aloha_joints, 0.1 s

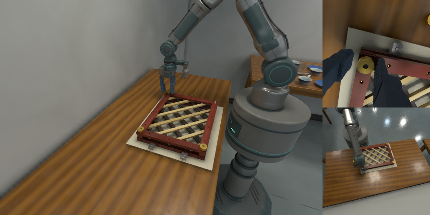R joints 20 33 109 1 44 -86, 491 -167 77, -10 5 -99, -90 43 11, 41. Torso joints 202. Base. Camera 585 742 576, -3 -83 -56, -100 3 2
[0.355, 0.573, 1.910, 0.021, 0.762, -1.494, 0.46, 0.202, 0.000, 0.000, 0.000]

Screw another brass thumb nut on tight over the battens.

[0.346, 0.573, 1.909, -0.054, 0.760, -1.925, 0.46, 0.202, 0.000, 0.000, 0.000]
